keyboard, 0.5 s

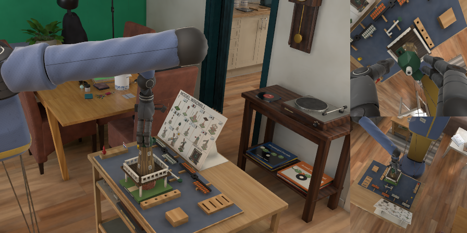R -94 847 1505, 0 100 0, -13 0 -99, 72, tips 0 -48 177, 15 46 178, -15 46 178. Base. Camera 1126, 2 44 90, 100 -4 0

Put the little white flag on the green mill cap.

> a1 r55 s1
